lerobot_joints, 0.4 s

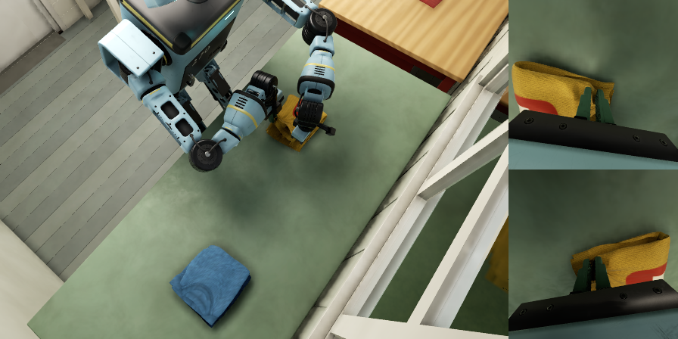R joints 88 17 -86 115 57 -94 96, 381 0 46, 16 6 -99, 0 100 6, 9. L joints 100 6 -89 71 -102 89 66, 519 -1 46, -5 6 -100, 0 -100 -6, 10. Torso joints 433. Base. Camera 750 -549 1180, -24 28 -93, 80 61 -3
{"right_j1.pos": 88.5, "right_j2.pos": 17.0, "right_j3.pos": -86.4, "right_j4.pos": 115.0, "right_j5.pos": 56.8, "right_j6.pos": -93.8, "right_j7.pos": 95.6, "right_grip.pos": 8, "left_j1.pos": 99.6, "left_j2.pos": 5.5, "left_j3.pos": -89.2, "left_j4.pos": 71.3, "left_j5.pos": -101.8, "left_j6.pos": 89.3, "left_j7.pos": 66.0, "left_grip.pos": 9, "t1.pos": 432.9, "forward.pos": 0.0, "left.pos": 0.0, "turn_left.pos": 0.0}

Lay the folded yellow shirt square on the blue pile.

{"right_j1.pos": 88.6, "right_j2.pos": 18.0, "right_j3.pos": -86.7, "right_j4.pos": 116.0, "right_j5.pos": 56.7, "right_j6.pos": -94.6, "right_j7.pos": 95.6, "right_grip.pos": 25, "left_j1.pos": 99.4, "left_j2.pos": 4.8, "left_j3.pos": -88.9, "left_j4.pos": 70.8, "left_j5.pos": -102.0, "left_j6.pos": 88.5, "left_j7.pos": 66.2, "left_grip.pos": 24, "t1.pos": 432.9, "forward.pos": 0.0, "left.pos": -0.1, "turn_left.pos": 0.0}
